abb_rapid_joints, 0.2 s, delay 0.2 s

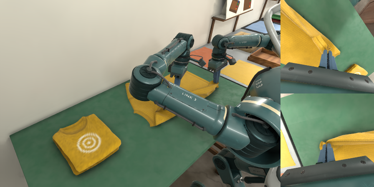R joints 89 52 -85 116 -81 98 -116, 377 -205 64, -15 -1 -99, -1 100 -1, 3. L joints 106 27 -93 103 108 -102 101, 401 102 139, -9 16 -98, -42 89 18, 4. Torso joints 255. Base. Camera -10 649 638, 61 -50 -62, -65 -76 -1
T_ROB_R: MoveAbsJ [89.2,52.2,-85.4,115.5,-81.2,98.0,-116.2], vmax, fine, tool0;
T_ROB_R: g_MoveTo 2.5;
T_ROB_L: MoveAbsJ [106.3,27.3,-92.5,102.5,107.8,-101.8,101.0], vmax, fine, tool0;
T_ROB_L: g_MoveTo 3.6;
Set_torso [255.4];
Set_base [0.0,0.0,0.0];

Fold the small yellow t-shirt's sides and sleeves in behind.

T_ROB_R: MoveAbsJ [88.1,48.7,-86.1,107.4,-78.0,100.7,-120.2], vmax, fine, tool0;
T_ROB_R: g_MoveTo 3.2;
T_ROB_L: MoveAbsJ [101.7,26.5,-92.1,92.6,107.5,-101.6,87.6], vmax, fine, tool0;
T_ROB_L: g_MoveTo 3.8;
Set_base [0.1,0.0,0.0];
